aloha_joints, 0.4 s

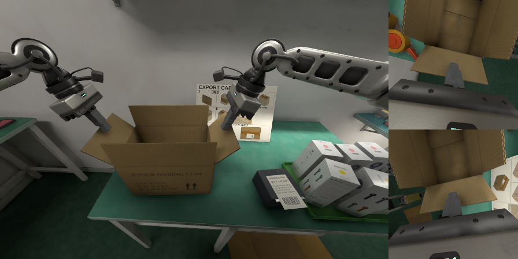R joints 97 40 -87 99 -74 81 -32, 450 -99 268, 0 31 -95, 100 2 0, 0. L joints 91 64 -78 97 -74 92 -54, 445 283 267, 1 -31 -95, -100 -3 0, 0. Torso joints 424. Base. Head 0 40. Camera 125 0 527, 77 0 -64, 0 -100 0
[1.582, 1.124, -1.363, 1.693, -1.285, 1.604, -0.941, 0.00, 1.699, 0.702, -1.517, 1.726, -1.288, 1.421, -0.561, 0.00, 0.424, 0.000, 0.000, 0.000, 0.001, 0.700]

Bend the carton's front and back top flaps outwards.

[1.638, 0.884, -1.351, 1.611, -1.293, 1.619, -0.771, 0.00, 1.774, 0.509, -1.509, 1.734, -1.263, 1.403, -0.352, 0.00, 0.425, 0.000, 0.000, 0.000, 0.001, 0.700]
